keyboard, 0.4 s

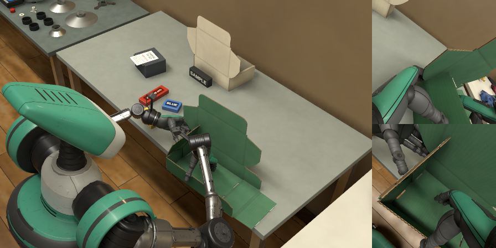R 44 1248 1088, -29 94 -19, 55 32 77, 96, tips 14 -9 123, 21 105 124, 3 106 125, -13 107 121, -28 103 103. L 22 1187 1216, 60 23 -77, -74 -21 -64, 96, tips 13 13 123, 21 -104 125, 4 -106 125, -13 -104 122, -28 -104 102. Base. Camera 2066, 1 68 73, 100 -1 0

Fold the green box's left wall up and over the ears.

R> x1 L> d9 f14 s13 i3 q3 l2 thumb 1 0 0 index -1 -1 0 ring 0 -2 -1
